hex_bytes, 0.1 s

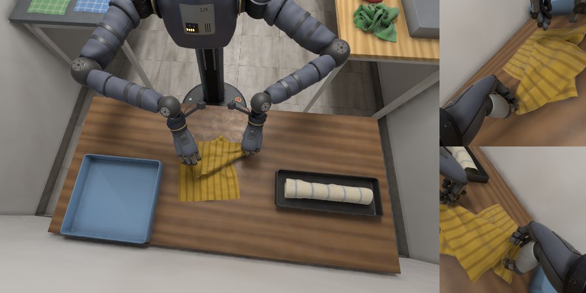R -126 787 240, 2 100 -5, 38 -6 -92, 38, tips 15 20 124, 21 73 125, 4 73 125, -13 74 121, -28 76 109. L 82 837 275, -1 100 -3, 24 3 97, 0, tips 14 -39 125, 18 -52 126, 3 -53 125, -12 -47 122, -27 -49 110. Base. Camera 877, -3 95 32, 100 3 0

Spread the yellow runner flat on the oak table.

86275F83882C817795987800800800800800800800800800800800800800800800800800800800800800FFF800800800800800800800800800800800800800800800800800800
